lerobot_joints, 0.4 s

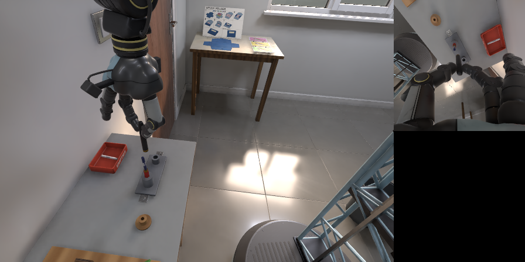R joints 61 81 60 110 86 -58 -89, 645 -162 1056, 4 -2 -100, 74 -67 4, 9, tips 0 -18 176, 30 99 175, 0 15 178, -30 98 175. Torso joints 873. Camera 551 212 1353, -8 -76 -64, -100 7 4
{"j1.pos": 60.8, "j2.pos": 80.8, "j3.pos": 60.0, "j4.pos": 110.1, "j5.pos": 85.7, "j6.pos": -58.4, "j7.pos": -88.9, "grip.pos": 6, "thumb_x.pos": 0.0, "thumb_y.pos": -17.6, "thumb_z.pos": 175.7, "index_x.pos": 30.3, "index_y.pos": 99.2, "index_z.pos": 175.0, "middle_x.pos": 0.0, "middle_y.pos": 14.8, "middle_z.pos": 177.9, "ring_x.pos": -30.3, "ring_y.pos": 98.4, "ring_z.pos": 175.0, "t1.pos": 873.4}

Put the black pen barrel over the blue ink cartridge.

{"j1.pos": 59.7, "j2.pos": 79.5, "j3.pos": 60.7, "j4.pos": 111.7, "j5.pos": 85.6, "j6.pos": -57.3, "j7.pos": -115.6, "grip.pos": 0, "thumb_x.pos": 0.0, "thumb_y.pos": -10.5, "thumb_z.pos": 173.3, "index_x.pos": 30.3, "index_y.pos": 99.0, "index_z.pos": 175.1, "middle_x.pos": 0.0, "middle_y.pos": 3.5, "middle_z.pos": 173.4, "ring_x.pos": -30.3, "ring_y.pos": 94.0, "ring_z.pos": 176.4, "t1.pos": 872.7}
